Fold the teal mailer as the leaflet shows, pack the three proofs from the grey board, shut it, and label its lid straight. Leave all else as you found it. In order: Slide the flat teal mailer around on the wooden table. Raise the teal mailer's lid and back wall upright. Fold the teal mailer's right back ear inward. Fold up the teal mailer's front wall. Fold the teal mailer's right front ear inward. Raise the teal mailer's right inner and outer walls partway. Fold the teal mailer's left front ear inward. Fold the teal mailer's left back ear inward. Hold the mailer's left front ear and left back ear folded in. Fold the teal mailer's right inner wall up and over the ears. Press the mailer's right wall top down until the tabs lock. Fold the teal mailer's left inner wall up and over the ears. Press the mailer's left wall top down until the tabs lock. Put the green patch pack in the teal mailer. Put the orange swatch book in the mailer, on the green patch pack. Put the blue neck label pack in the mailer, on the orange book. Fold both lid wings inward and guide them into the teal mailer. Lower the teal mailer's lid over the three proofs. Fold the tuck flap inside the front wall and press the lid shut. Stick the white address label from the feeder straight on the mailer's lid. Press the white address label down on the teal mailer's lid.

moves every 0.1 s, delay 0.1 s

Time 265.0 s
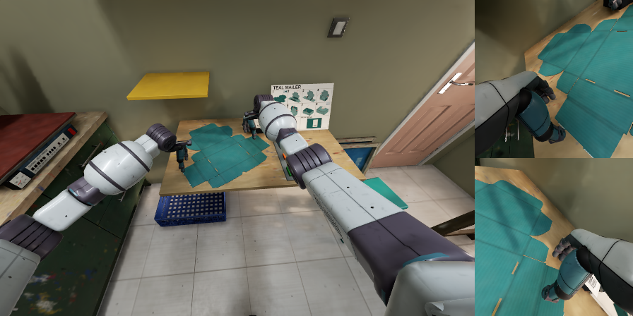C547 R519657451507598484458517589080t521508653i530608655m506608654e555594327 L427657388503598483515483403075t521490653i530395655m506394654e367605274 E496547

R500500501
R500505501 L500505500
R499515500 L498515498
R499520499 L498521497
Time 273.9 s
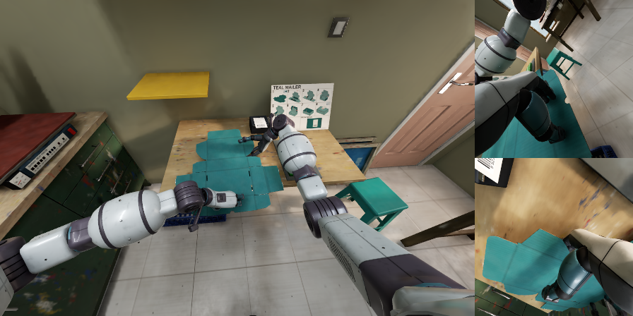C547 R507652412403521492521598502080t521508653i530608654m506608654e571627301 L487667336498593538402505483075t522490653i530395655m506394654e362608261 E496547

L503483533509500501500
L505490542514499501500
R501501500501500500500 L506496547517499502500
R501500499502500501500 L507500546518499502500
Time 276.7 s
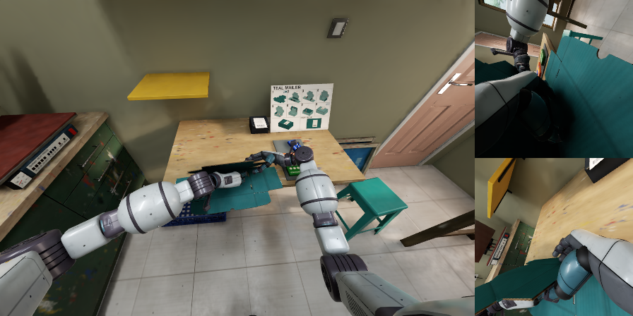C547 R516649373414521454463535586079t521508653i529608654m506606654e581649263 L490666370493573568402507483076t520490653i530395655m506394654e374617269 E496547

R500510490509499500500m499500501
R499507495504499500500 Lt510497500
R499506498m498498501
Li502497500
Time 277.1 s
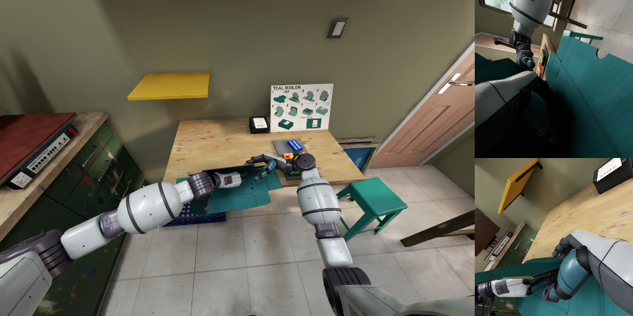C547 R517652369414529458463520591081t521508653i529608654m507610654e581652256 L490666370494573568402507484076t520490653i530395655m506394654e373617269 E496547

Rm497497501
Rm497496501 Lt511497501
hold
Rm497495500 Lt511497501
hold
Rm496495500
Rm496494500 Lt512497500
hold
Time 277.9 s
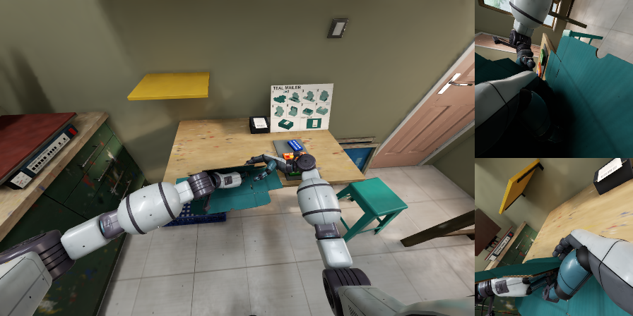C547 R517652369414529458463519591081t521508653i529608654m506610655e581652256 L490666370493573568402507483075t520490653i530394655m506394654e374617269 E496547

Rm497494500 Lm500501500
hold
R498505502496499499500
R497501513491499499500m498493500
R497497525486499498500 L499512502t512497500
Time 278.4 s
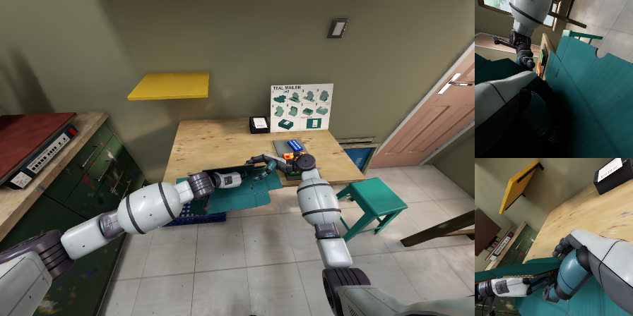C547 R517652369414528458463519591080t521508653i529608654m505609655e581652256 L490666370494573569402507484075t521490653i530394655m506394654e374617269 E496547

R497497531483499498500
R498499531482500498500m499499500 L499511502
R498502528482500498500m500501500 L499507501
R499504526482500498500m500502500 L498503501497499500500i501499500
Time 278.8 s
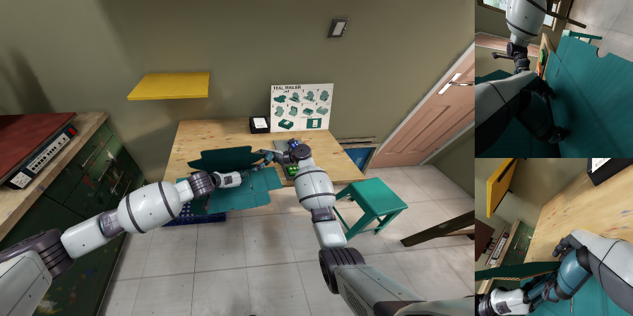C547 R515650379415520452462539584077t521508653i529608654m504604655e581646271 L490665370493573568402506483076t522490653i530393655m506394654e373616269 E496547

R498506523482500498500m501503500 L496499500494500499500t511498501i501500500
R498507521482501498500m501503500 L494496500490501499500t509499501i500501500
R498508517484501498500m502503500 L490497499486502499500i499502500
R499507512487500498500 L487499499483503499500t502501500
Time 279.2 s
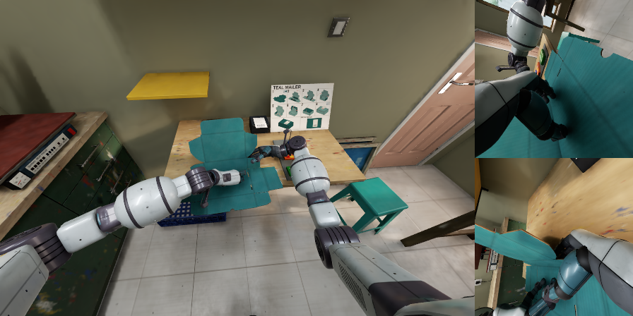C547 R515651388415509448463559572079t521508653i529608654m504606655e579639284 L489664369494577564401505484073t527487654i532392655m506394654e371611272 E496547

R500505507493500498500 L486500500482503498500t497502500
L487500500481503498500t493503500i499501500
L486500499480503499500t491502499
L486500500481503499500
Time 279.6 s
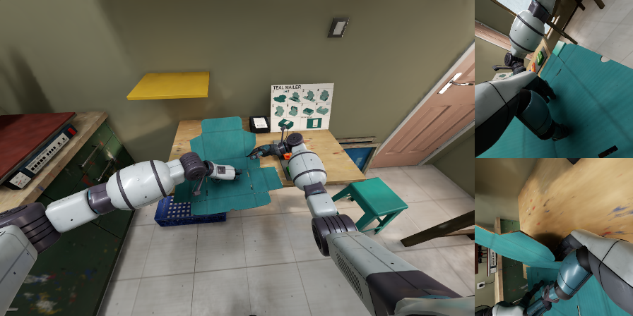C547 R514653393415503447464570562080t521508653i529608654m506608655e578635290 L484664368498591542401503487074t528488654i530394655m506394654e368599280 E496547

L487501500482503499500
L488504500483503499500t498500500
L491506501486502499500
L494510501490501499500
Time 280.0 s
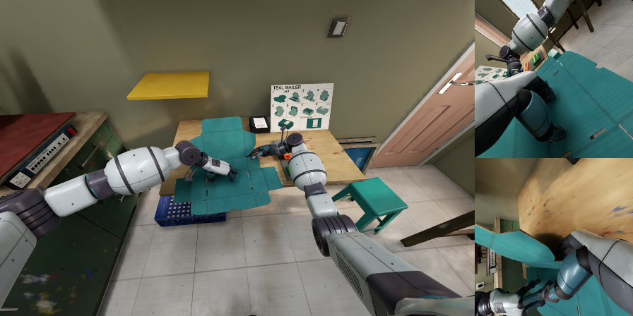C547 R514653392415503447464570562080t521508653i529608654m506608655e578635290 L479664368500598521400502491075t522490653i530394655m506394654e369593286 E496547

L498512500
L499515500e503503502
L499516499
hold
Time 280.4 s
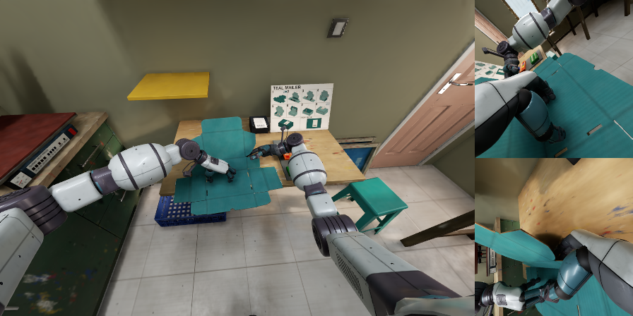C547 R514653393415504447464570562080t521508653i529608654m506608655e578635290 L477665368501600509400502492075t521490653i529395655m506394654e371593289 E496547

Li501499500
Li501498500
hold
hold
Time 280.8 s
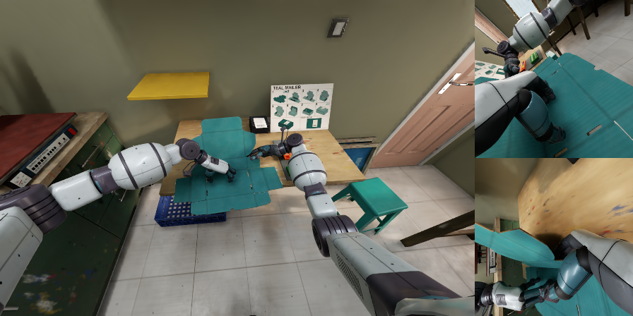C547 R514653393415503447464570562080t521508653i529608654m506608655e578635290 L477665368501600509400502492075t521490653i529395654m506394654e370593289 E496547

R499501503 Lt501499500
R499501504 Lt501499501
Li501498501
hold
Li501498501
hold
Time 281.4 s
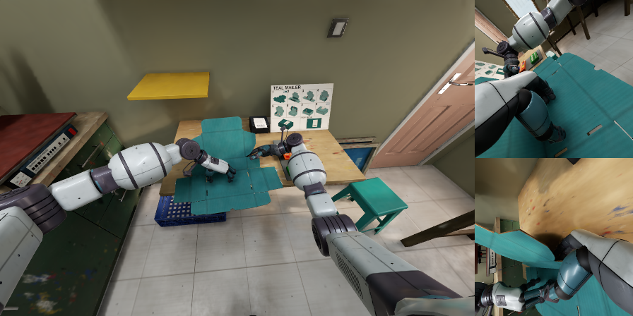C547 R514653393415503447464570562080t521508653i529608654m506608655e577635291 L477665368501600509400502492075t521490654i530395655m506394654e371593289 E496547

R502501501503500498500 Lt501499500i501497500
R506502498510498495500
R510503495516497492500 Li501497500
R511503494517498492500
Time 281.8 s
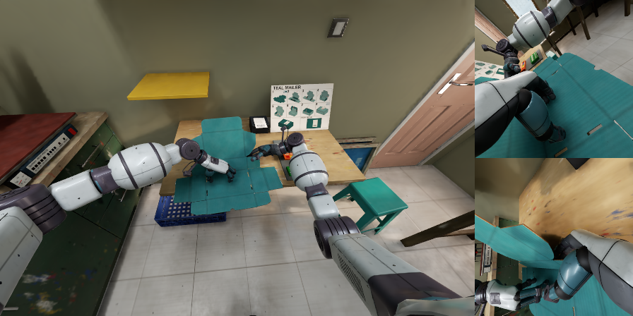C547 R516654392416513447467565568080t521508653i529608654m506608655e579636289 L477665368501600509400502492075t521490653i530395655m506394654e371593289 E496547

R511503494517498492500 Li501497500
R510503494517497492500
R511502494517497492500
R513503493516498493500
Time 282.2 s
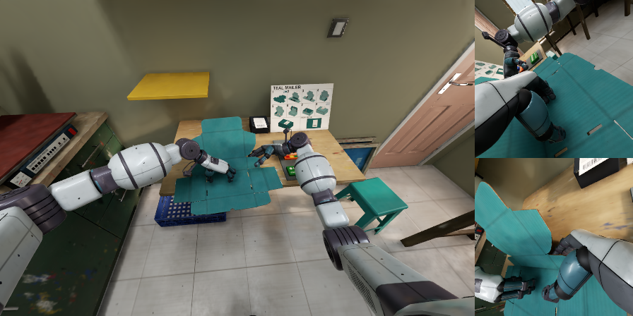C547 R521655389421537450471549582080t521508653i529608654m506608655e585638282 L477665368501600509400502492075t521490653i530395655m506394654e371593289 E496547

R517501490513499495500
R519498486509501498500 Li501497500
R514495481505502499500
R503494477502502499500i501499501
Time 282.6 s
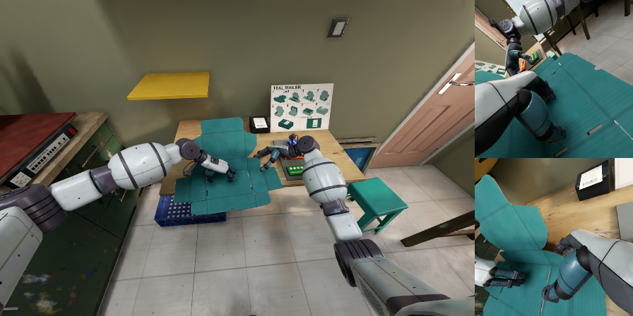C547 R528655383424550459474535590081t521508653i529609654m506608655e592641273 L477665368501600509400502492075t522490653i530395654m506394654e371593289 E496547

R491494475499503499500i501498501e501511474 Li501496500
R482495476498504499500
R474496481496506498500i501497500
R469497488495509496500i501497500
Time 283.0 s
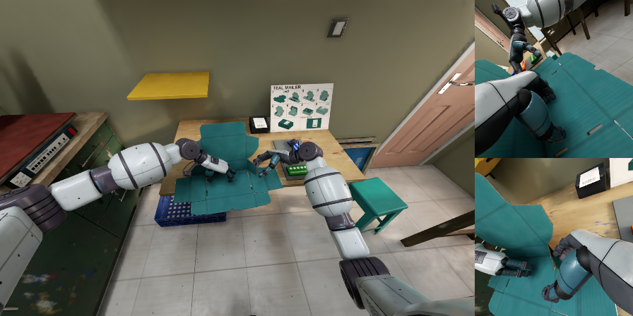C547 R525653374423552462479536591081t521508653i530610655m506608655e594646262 L477665368501600509400502492075t522490653i530395654m506394654e370592289 E496547

R467499495494511494500i500496500 Lt500499500
R466500502493513493500
R470500506493512493500i500499500
R477501507495509494500 Li500496501
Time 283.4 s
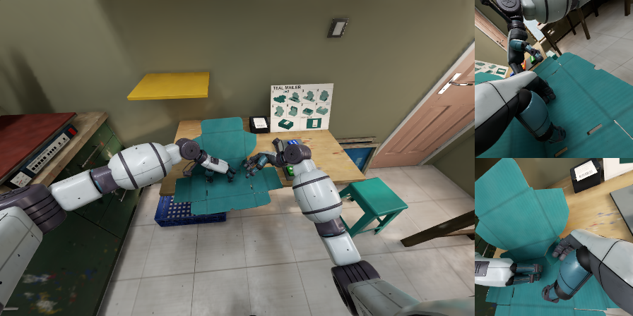C547 R510651371422556472501545589079t521508653i530606655m506608655e588649259 L477665368501600509400502492075t522490653i530394654m506394654e371593289 E496547

R488502506497505496500i500501500
R499501504497500499500i500502500 Lt500500501
R511499503497495503500 L499516499
R521497505496490506500i500502500
